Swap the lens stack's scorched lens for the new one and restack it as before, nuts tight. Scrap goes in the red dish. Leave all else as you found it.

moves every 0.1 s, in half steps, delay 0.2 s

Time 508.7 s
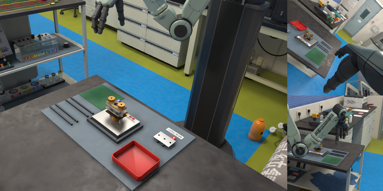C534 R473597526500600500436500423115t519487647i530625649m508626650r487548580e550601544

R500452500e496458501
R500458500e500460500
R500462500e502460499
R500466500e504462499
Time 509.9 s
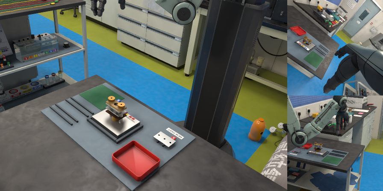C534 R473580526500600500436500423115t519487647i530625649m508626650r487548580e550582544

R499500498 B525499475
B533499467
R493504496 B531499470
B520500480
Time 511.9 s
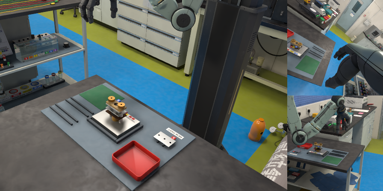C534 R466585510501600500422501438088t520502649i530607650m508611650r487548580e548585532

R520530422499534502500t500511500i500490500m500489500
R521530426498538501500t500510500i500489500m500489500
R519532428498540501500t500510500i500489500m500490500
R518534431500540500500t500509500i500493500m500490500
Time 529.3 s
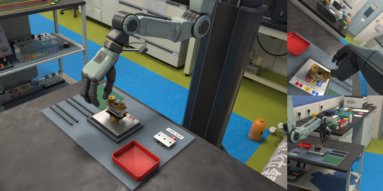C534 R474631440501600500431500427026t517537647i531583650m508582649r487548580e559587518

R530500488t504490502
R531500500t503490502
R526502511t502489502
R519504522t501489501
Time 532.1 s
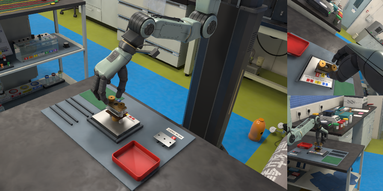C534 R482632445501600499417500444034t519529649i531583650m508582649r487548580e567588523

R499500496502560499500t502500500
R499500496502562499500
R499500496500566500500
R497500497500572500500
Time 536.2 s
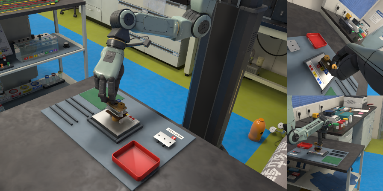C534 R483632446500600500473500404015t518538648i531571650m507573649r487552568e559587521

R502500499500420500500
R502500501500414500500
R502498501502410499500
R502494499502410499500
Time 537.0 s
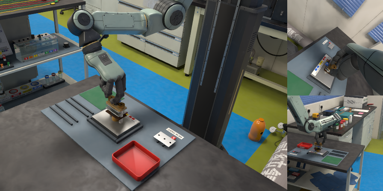C534 R483632446501600500581499441015t520537648i531571650m507572649r487552568e529574503

hold
R500498500t500508498i499498499m500498499
R498502501t500501500i500500501m500499500
R496504501t500499500i500501500m500501500
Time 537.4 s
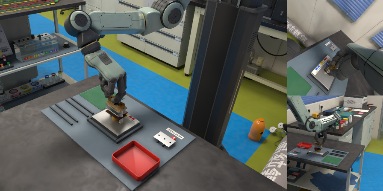C534 R483632446501600499584499446015t520537648i531569649m507572649r487552568e528573502

R496504501501500502500i500501500
R498504501t500499500m500501500
Rt500499500i500501500m500501500
R498502501502516499500t500496500i500504500m500504500
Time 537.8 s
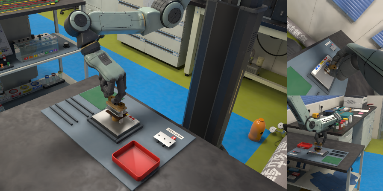C534 R483632446501600499584499446018t520535649i531571650m507574649r487552568e527572502

R500502500502550499500t500495500i500510500m500507500r500498505
R501500502500578500500t500497500i500510499m500505500r500497508
R502498501498590501500i500505500m501502500r500497508
R502498501499592502500r500499506
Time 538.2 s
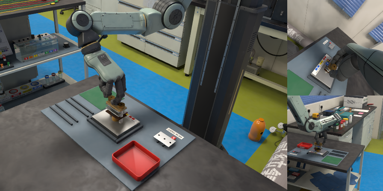C534 R482633446501600501573500432026t520532649i531577650m507578649r487551569e530575505

R502500499501586502500i500498500r500500504
R501500498500580500500
R501500498498574501500i500499500
R500500500499570502500
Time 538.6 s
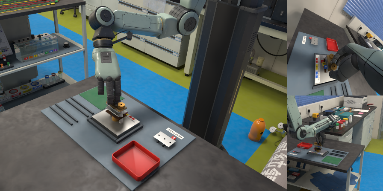C534 R482632446501600501515501401031t520531649i531581650m508580649r487549578e548584516

R500500500501566502500
R502500499501564502500
R501500498501560502500
R501500498501556502500
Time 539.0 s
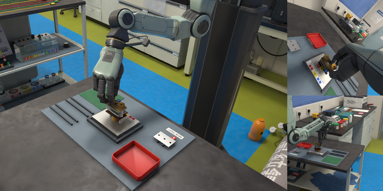C534 R482632446501600500462501408030t520531649i531581650m508580649r487549579e561587521

R500498500501556502500
R500498500501556502500
R501500498500556500500
R502502499500556500500
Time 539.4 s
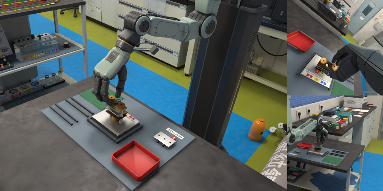C534 R483632446501600500425501434030t520531649i531580650m508580649r487549579e567588524

R500500500500558500500
R499500498500560500500
R499500498500562500500
R499500498502566499500
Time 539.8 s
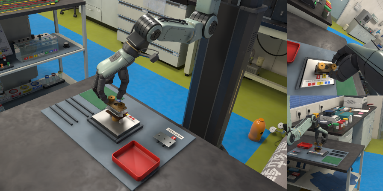C534 R483632446501600500404501472030t520531649i531580650m508580649r487549579e567588522

R499500498502572499500
R499500498502576499500
R499500498502558499500
hold
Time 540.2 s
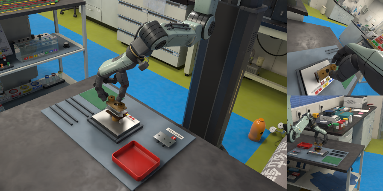C534 R483632446500600499401500516030t520531649i531580650m508580649r487549579e563586513

hold
hold
hold
R500500500t500502500i500498500m500499500
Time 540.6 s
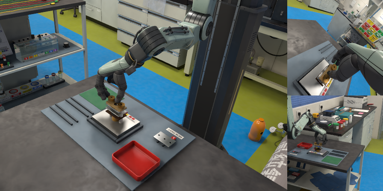C534 R482632445500600500412500547030t520531649i531580650m508580649r487549579e559585506

R498498501500502500500t500505500i500495500m500496500
R498500501
Rt499504500i500495500m500496500
Rt499499500i500495500m500496500
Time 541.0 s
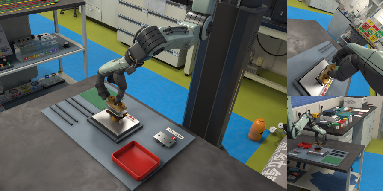C534 R482632446500600500412500547028t520532649i531579650m508580649r487549579e559585506

Ri500495500m500496500
Rt500499500i500495500m500496500
Rt500501500i500499500m499500500
Rt500506499i499498499m500499499
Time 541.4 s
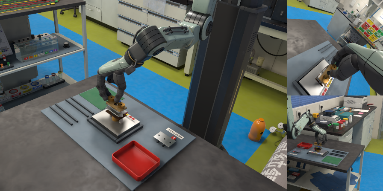C534 R482632446500600500412500547020t519534649i531572650m508574650r487549579e559584506

Rt501511497i499496498m500497498r500500497
Rt501511497i499495498m500496498
R501500502500494500500t500508498m500497499r500500496
R501500502499466498500r500500497
R501500502499436498500i499496499r500500497
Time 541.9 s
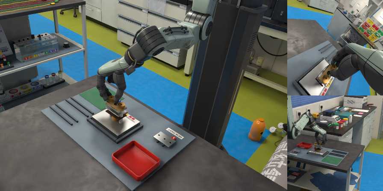C534 R482632446500600500412500547016t520536648i531571650m508573649r487549577e559584506

R502498501498426501500r500500497
R502500501499430502500t500509498i499495499m499496499r500501497
R500500500498434501500t500510498i499493498m499495498r500501497
R500500500498436501500t500510497r500501497
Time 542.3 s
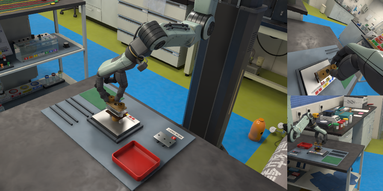C534 R482632446501600500401501516017t520536648i531571650m508573649r487549573e564587515

R501500502498440501500m500495498r500501497
R501500502500442500500t501512497i499493498m500494498
R501500502500444500500r500501498
R501500502498444501500
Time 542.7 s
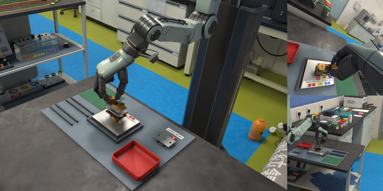C534 R482632446501600500407501462016t520537648i531571650m508573649r487550569e567588522

R501500502498442501500
R501500502499442498500
R500500500499442498500
R500500500499438498500
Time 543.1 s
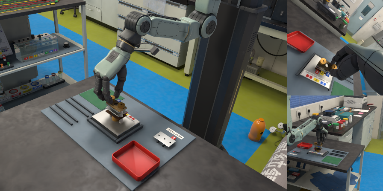C534 R482632446500600500432500426016t520537648i531571650m508573649r487551567e566588524

R501500502500436500500
R501500502500434500500
R501500502499430498500
R501500502499426498500
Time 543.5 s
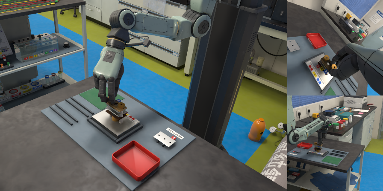C534 R483632446500600500467500406016t520537648i531571650m508572649r487551567e559587520

R500500500501420498500
R500500500501414498500
R500498500499410498500
R500496500500410500500
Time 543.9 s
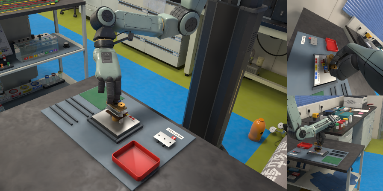C534 R483632446500600500529500404015t519537648i531571650m508573650r487551567e544583514

R500494500502424499500
R500494500502460499500
hold
R501498502500500500500
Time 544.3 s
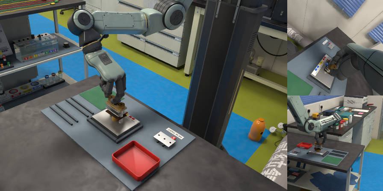C534 R483632446500600500581500442015t519537648i531570650m508573650r487551567e529574503

hold
R498494501
R500480500
R496468509500506500500
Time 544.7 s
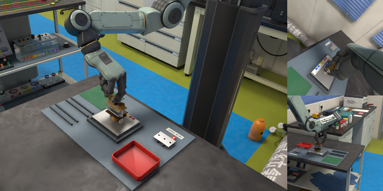C534 R483631446500600500584500446015t519537648i531570650m508573650r487551567e528573502

R489470534500522500500
R481480557500538500500
R475494575500548500500
R472506585501554498500
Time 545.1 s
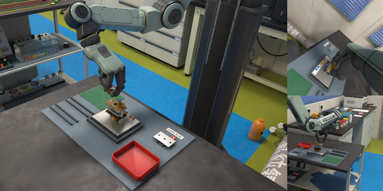C534 R482626448500600500581500442015t519537648i531570650m508573650r487551567e529574505

R470516585501556498500
R469524583501556502500
R471532583501556502500
R473538582502554501500
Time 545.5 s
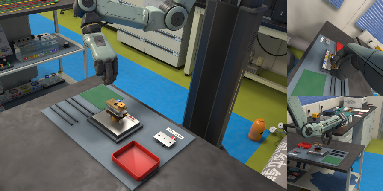C534 R475626467501600500549499413015t519537648i531570650m508573650r487551567e536580517

R474548578502552501500
R476558571501546502500
R481568559500538500500
R485570544502528501500
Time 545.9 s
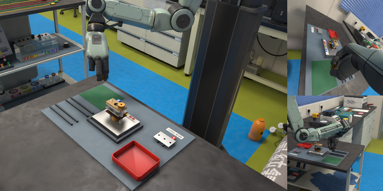C534 R469635485501600500509500400015t519537648i531570650m508573650r487551567e545584526

R490562524502516501500
R496550509502508501500
R499534502
R502520499
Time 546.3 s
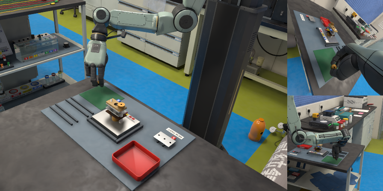C534 R465649495501600499487499401015t519537648i531570650m508573650r487551567e549585529

R502508499
hold
hold
Rt501507498i499496498m500496498
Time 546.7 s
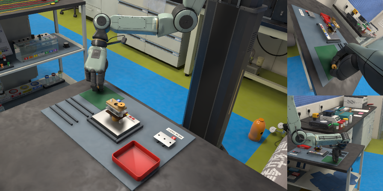C534 R465654495501600500485500401015t519537648i531570650m508573650r487551567e549585529

R500502500t500501500i500499500m500499500
Rt500499500i500501500m500501500
R500500500
Ri500501500m500501500
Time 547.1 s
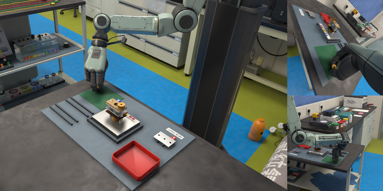C534 R465654495501600500486500401016t519536648i531571650m508573650r487551567e549585529

Rt500499500i500502500m500501500
Rt500496500i500505500m500504500
R500496500t500492500i500512500m500508500r500498505
R500480500t501492500i500510500m500506500r500497507
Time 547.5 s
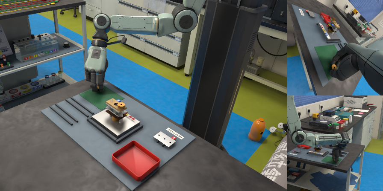C534 R465654495501600500486500401020t519535649i531573650m508575650r487551567e549585529

R501460498t501497500i499505500r500498509
R507440488500510500500t500502500r500499507
R511430474500524500500t500503500i500499500r500500505
R517436458500538500500
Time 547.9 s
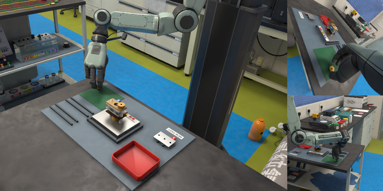C534 R465650495500600500486500401036t519527649i531583650m508581650r487548574e550586529

R523446448500550500500
R526458445500552500500r500500501
R524470445500550500500
R523476448498550501500
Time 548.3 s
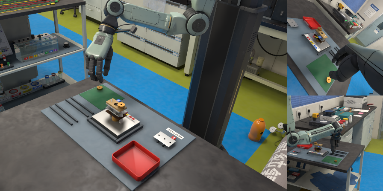C534 R469636487500600501459501409033t520530649i531582650m508581650r487548579e561588528

R521478450498548501500
R522482452498544501500
R520484453498544501500
R520486453500544500500
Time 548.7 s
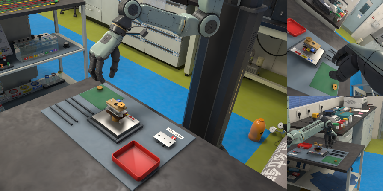C534 R474630475501600501428501431033t520530649i531582650m508581650r487548580e571589529

R520488453500544500500
R520490453498544501500
R522490452498544501500
R523492450499548498500
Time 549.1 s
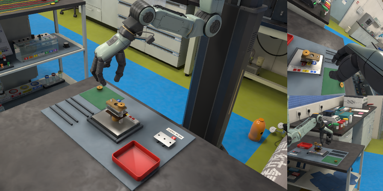C534 R479626464500600501407500462033t520530649i531582650m508581650r487548580e573589529

R523494448499550498500
R524496444500552500500
R526498439501556498500
R528502436501560498500
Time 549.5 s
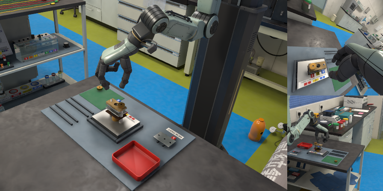C534 R484625454500600500400500494033t520530649i531582650m508581650r487548580e569588523

R525510441500554500500
R520518451500544500500
R511524474499526498500
R504528493
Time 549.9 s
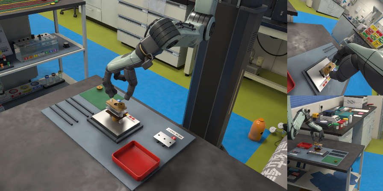C534 R490626439500600500408500540033t520530649i531582650m508581650r487548580e562585507

R502524501
R501514502500500500500
R500508500
hold
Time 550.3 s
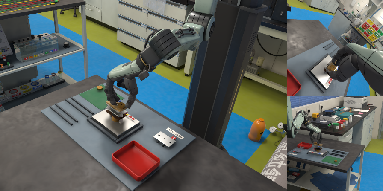C534 R492631437500600500412500547033t520530649i531582650m508581650r487548580e560584502

hold
hold
R499500498t500501500i500498500m500499500
R499502496t500505500i500495500m500495500
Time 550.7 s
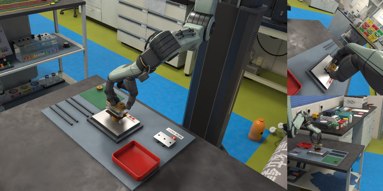C534 R492632437500600500412500547033t520530649i531582650m508581650r487548580e560584502

R499502498500498500500i500495500
R500502500t500504500i500495500m500495500
Rt500504500i500495500m500495500
Rt500504500i500495500m500495500
